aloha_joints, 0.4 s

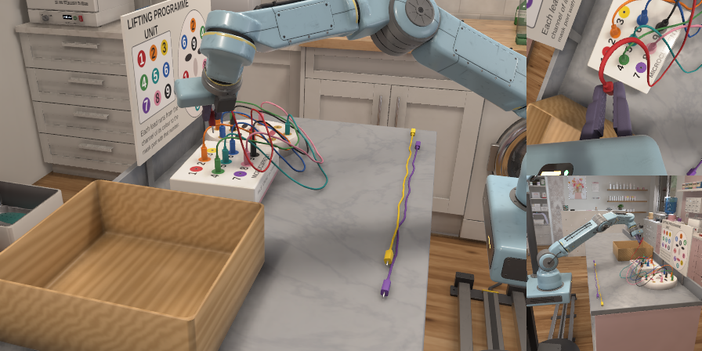R joints -15 57 40 48 -102 108 -116, 711 242 209, 35 -45 -82, -79 -61 0, 11. Torso joints 506. Base. Camera 341 1142 554, 26 -86 -44, -96 -29 0
[-0.269, 0.987, 0.698, 0.832, -1.775, 1.881, -2.023, 0.15, 0.506, 0.000, 0.000, 0.000]

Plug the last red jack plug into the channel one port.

[-0.340, 1.026, 0.541, 0.886, -1.959, 1.795, -1.896, 0.00, 0.507, 0.000, 0.000, 0.000]
